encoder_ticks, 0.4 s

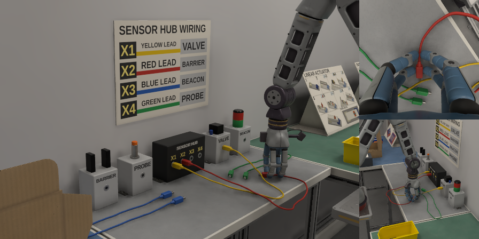R joints -4 27 136 1 17 -133, 650 28 17, 0 0 -100, -72 69 0, 2, tips 19 -8 147, 18 10 147, -18 15 147, -18 -15 147. Torso joints 424. Camera -12 1177 513, 67 -70 -24, -72 -69 1
2001,2350,3597,2058,2244,533,2,19,-8,147,18,10,147,-18,15,147,-18,-15,147,424

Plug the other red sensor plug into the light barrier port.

2001,2350,3597,2057,2244,534,0,19,-1,147,18,2,147,-18,15,147,-18,-15,147,424
